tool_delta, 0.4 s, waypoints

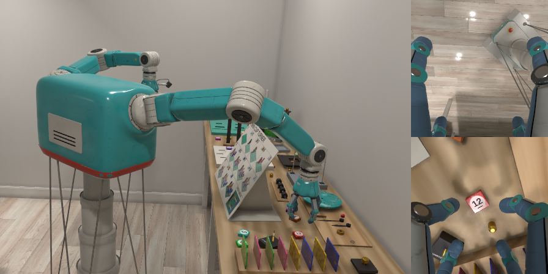R 352 579 1122, 0 100 1, 39 1 -92, 64, tips 0 -39 123, 38 0 123, 0 38 123, -39 0 123. L -233 387 1708, 0 100 0, 76 0 -65, 126, tips 0 73 123, 73 0 123, 0 -73 123, -73 0 123. Base. Camera 665, 2 29 96, 100 -6 0

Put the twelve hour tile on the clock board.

R500503572500500501499t500500500i500500500m500500500r501500500 L500500500500500500500 B500500500
